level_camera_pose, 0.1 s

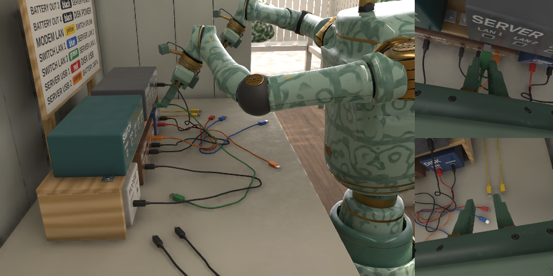R 17 278 1417, -60 80 -1, -1 1 100, 31. L -128 333 1074, -56 83 -1, -1 0 100, 15. Base. Camera 1324, -1 39 92, 100 2 0
R504569604440580499499501600031 L468583518444583499499500600015 B500500500

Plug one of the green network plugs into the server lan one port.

R504569604440580498499501600031 L466583518444583499499500600000
